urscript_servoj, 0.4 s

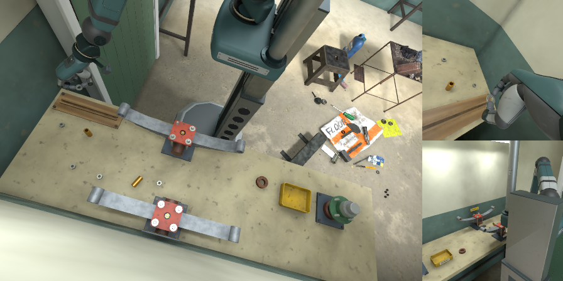R joints -38 53 98 -8 0, 537 389 166, 1 1 -100, 79 61 1, 9, tips 18 30 107, 18 62 108, 7 45 65. Torso joints 824. Base. Camera 112 741 866, -9 -41 -91, -95 -24 21
servoj([-0.6587, 0.9208, 1.7086, -0.1459, -0.0003])
rq_move(232)
set_thumb([0.018, 0.030, 0.107])
set_index([0.018, 0.062, 0.108])
set_middle([0.007, 0.045, 0.065])
set_torso([0.824])
set_base([0.000, 0.000, 0.0000])

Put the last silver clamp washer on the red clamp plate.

servoj([-0.7745, 0.6795, 2.0264, -0.2126, 0.0033])
rq_move(255)
set_thumb([0.018, 0.034, 0.105])
set_index([0.019, 0.056, 0.105])
set_middle([0.007, 0.045, 0.063])
set_base([0.000, 0.000, -0.0002])
